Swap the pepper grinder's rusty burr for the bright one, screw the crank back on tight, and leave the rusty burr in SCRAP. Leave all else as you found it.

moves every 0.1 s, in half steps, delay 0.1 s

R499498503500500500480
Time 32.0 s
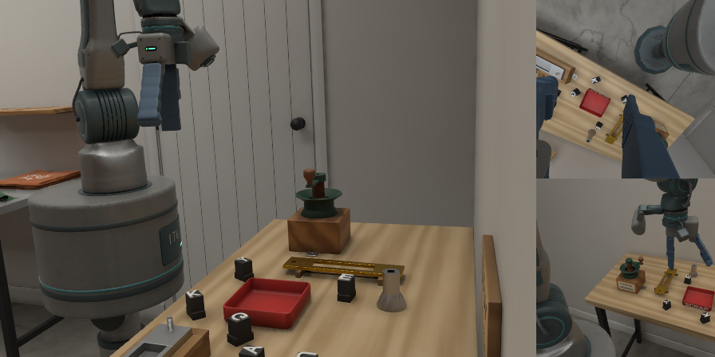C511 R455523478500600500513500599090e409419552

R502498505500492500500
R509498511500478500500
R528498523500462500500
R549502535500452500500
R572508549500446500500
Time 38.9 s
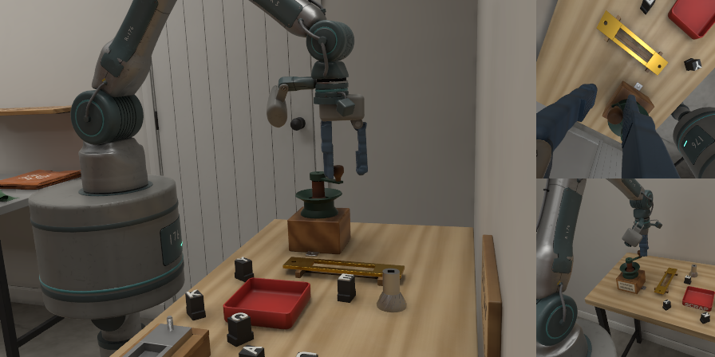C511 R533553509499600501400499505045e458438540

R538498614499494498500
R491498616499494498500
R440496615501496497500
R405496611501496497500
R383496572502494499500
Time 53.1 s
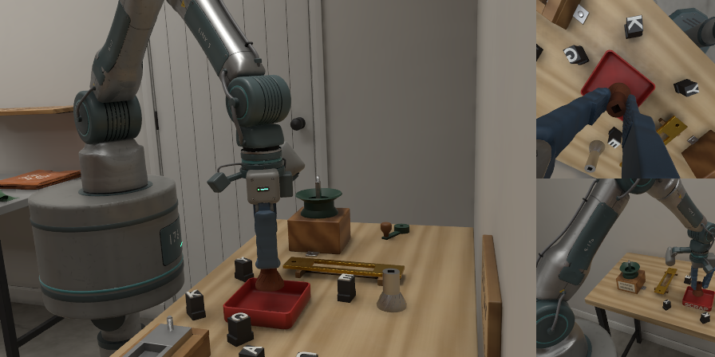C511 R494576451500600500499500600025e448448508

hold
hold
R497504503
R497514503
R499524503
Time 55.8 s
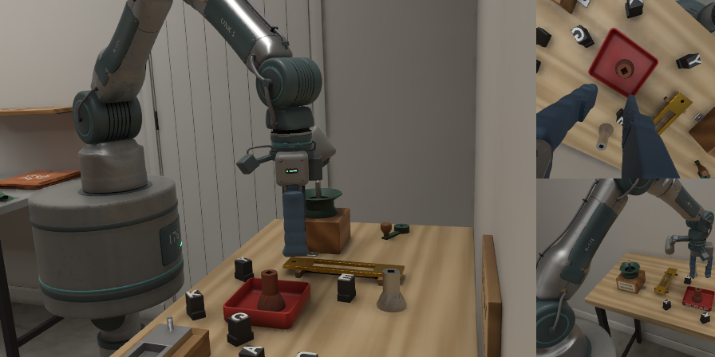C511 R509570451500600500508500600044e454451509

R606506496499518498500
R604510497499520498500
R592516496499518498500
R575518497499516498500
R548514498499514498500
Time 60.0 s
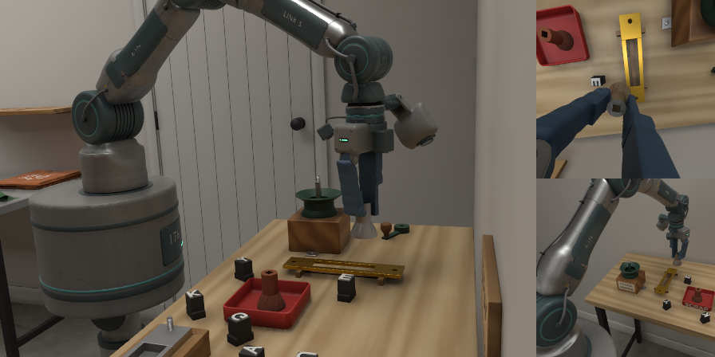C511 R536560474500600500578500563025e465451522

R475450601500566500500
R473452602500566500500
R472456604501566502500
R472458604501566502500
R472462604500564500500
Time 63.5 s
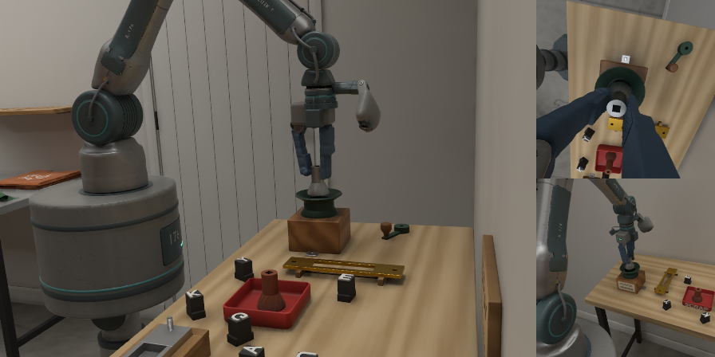C511 R525558523500600500589500454025e453433547

R496522502
R496512502
R496506502500502500513
R496502502
hold
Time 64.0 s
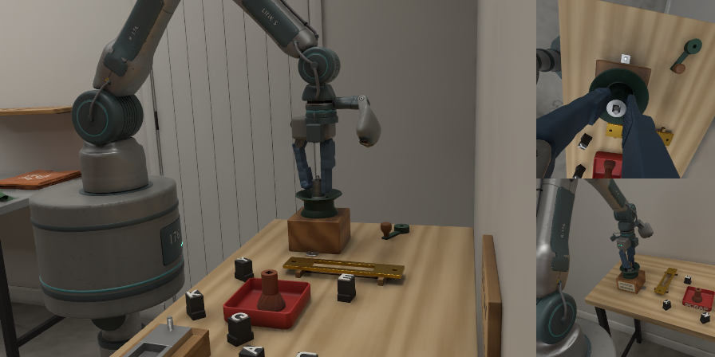C511 R525564523500600500588500453025e457436546

hold
hold
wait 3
R498494501
R499490498
R500480500
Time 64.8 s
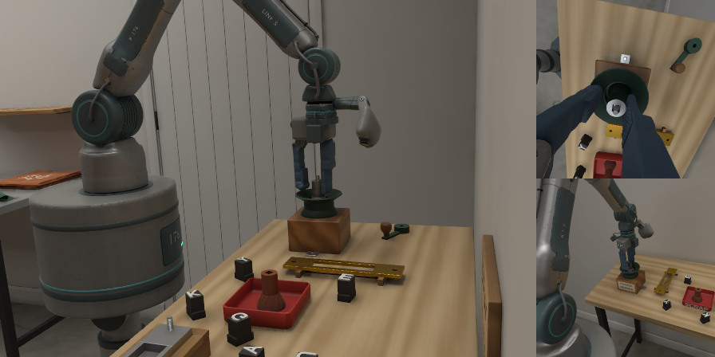C511 R525564523500600500588500453038e457436546

R500468500
R501448502
R501434502500500500504
R514436502500502500500
R533454505501508502500
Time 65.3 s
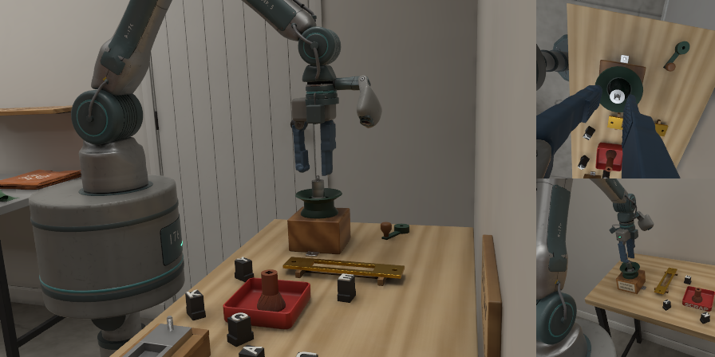C511 R525553522500600500588500453038e452433547

R561492508501512502500
R583528509500514500500
R590558510500516500500
R587570509499516498500
R579578511501518497500
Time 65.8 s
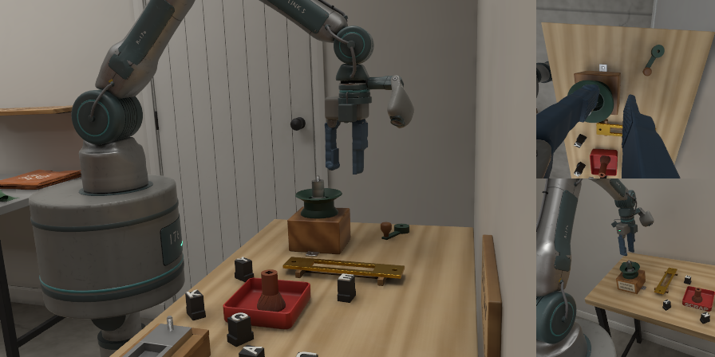C511 R546559524499600500582501442042e468444546

R572582509501518497500
R561580508499516498500
R544572506499514498500
R525552502498514496500
R509534500498512496500
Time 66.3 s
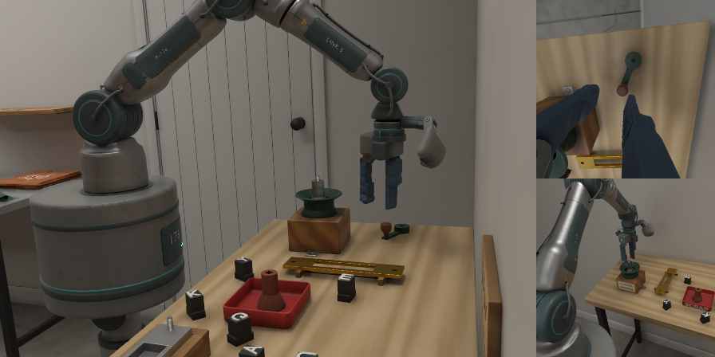C511 R560577526499600501573502432042e481459545

R501516502
R499508503
R498502501
R498500501
hold
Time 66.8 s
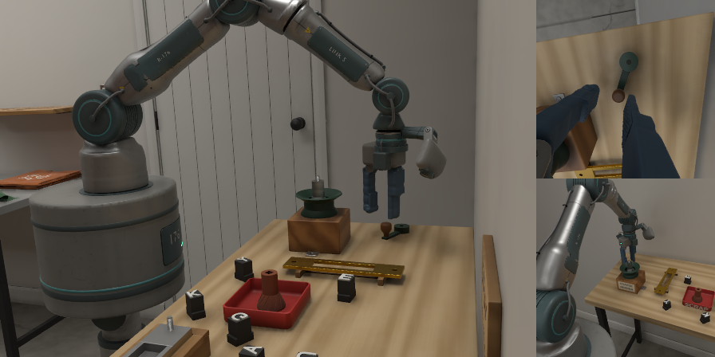C511 R560581526500600500571500429042e484462544

hold
R499506498499500498500
R499516498498500496500
R499528498496500495500
R499532498496500495500
R498530501496500495500
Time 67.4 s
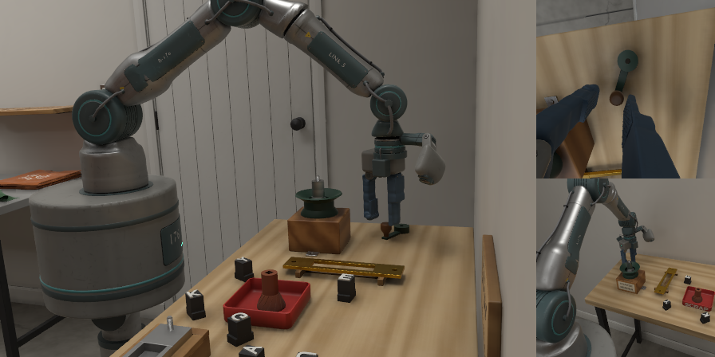C511 R561586526502600498571497429042e484463544

R496526502
R495518504497500497500
R495510504
hold
R498498501
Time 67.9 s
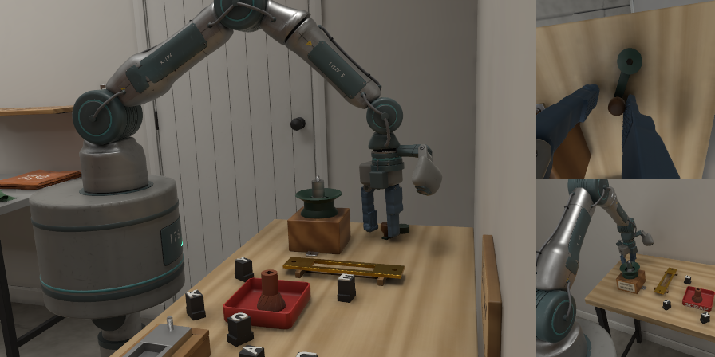C511 R560591526504600496570494429042e486465545

R497498499500500500460
R498498501500500500460
R498496501500500500460
hold
hold
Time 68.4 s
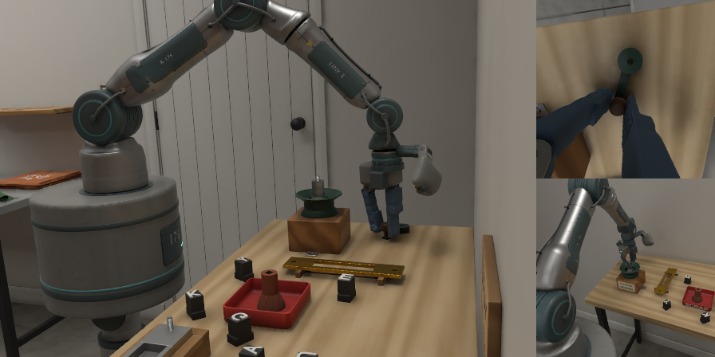C511 R560591526504600496571494429022e486465545

hold
R498478501
R498456501
R493424499502492499500
R488404497502482499500
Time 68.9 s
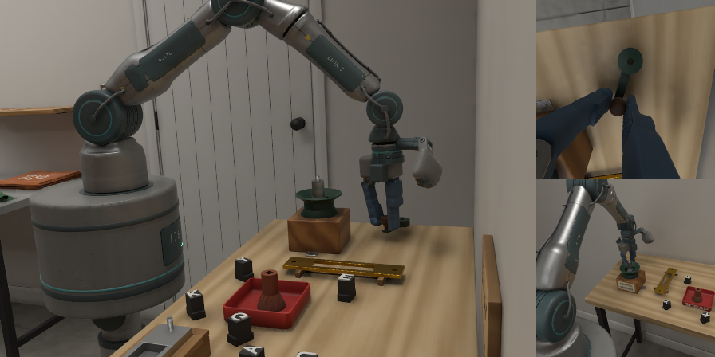C511 R560584526504600496572494431022e483460545

R475390489500474500500
R462390484501468502500
R446398476501464502500
R431410469500462500500
R418426464500460500500
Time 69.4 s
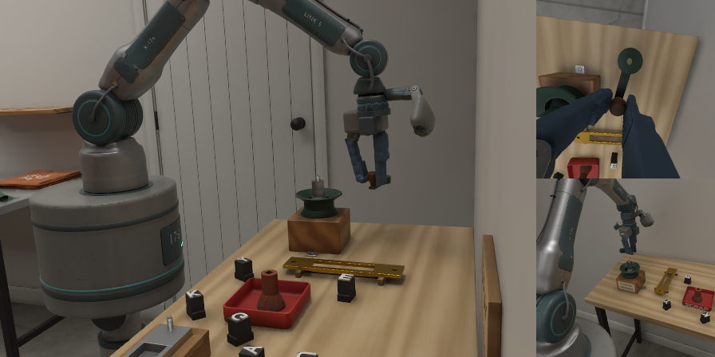C511 R550558521506600498589494454022e467443545

R409438458501460502500
R403458456501462502500
R406474457501466502500
R423494465501470502500
R446506476501476502500
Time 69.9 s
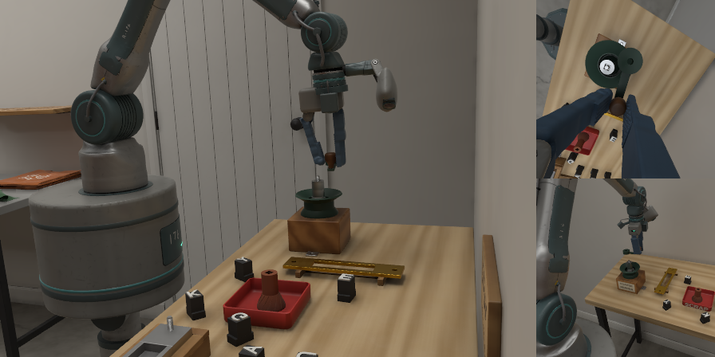C511 R529548511506600499598494483022e451433543

R471512489
R488512499498496501500
R497508503
R499504503
hold
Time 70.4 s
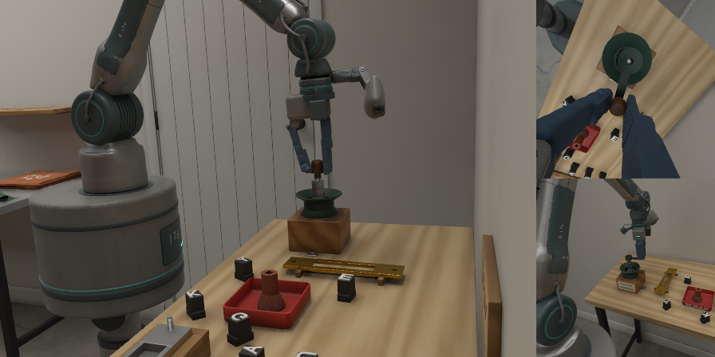C511 R524551508505600499599494491022e449432542

hold
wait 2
R497500503
R497504503
R498506501
R498506501
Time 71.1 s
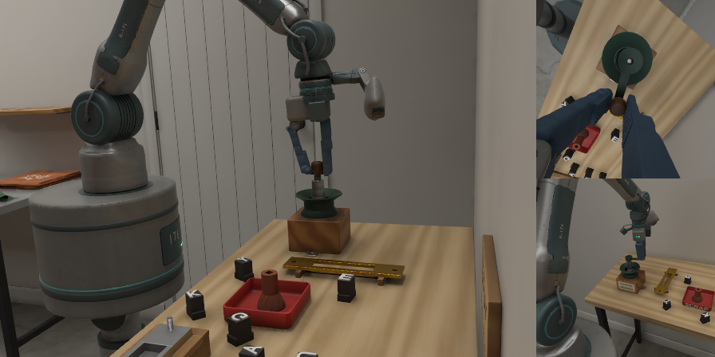C511 R524553508506600499599494491022e449432542

R498506501
R497504503
R498502501
R498500501
hold
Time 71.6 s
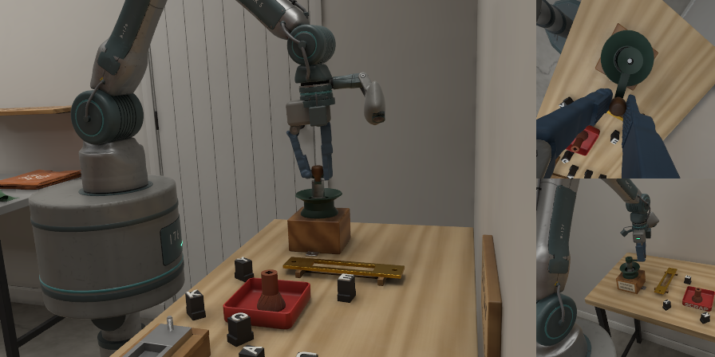C511 R524554508506600500599494491022e450433541

hold
R498500501500500500523
hold
R498498501
hold
